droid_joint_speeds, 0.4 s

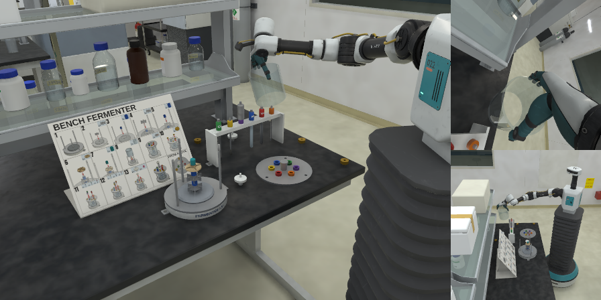R joints 9 73 80 30 -92 60, 324 -743 266, -26 -9 -96, 22 -98 3, 96, tips 16 -23 117, 21 117 118, 4 117 120, -13 114 117, -28 108 100. Torso joints 448. Base. Camera 567 758 710, -5 -88 -46, -100 7 -4

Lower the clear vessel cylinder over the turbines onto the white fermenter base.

[0.48, -0.22, 0.43, -0.17, -0.42, -0.10, 0.00, -0.003, -0.003, -0.003, 0.002, 0.000, 0.000, 0.000, 0.000, 0.000, 0.000, 0.000, 0.000, 0.000, 0.000, 0.000, 0.000, 0.000, 0.000, 0.000]
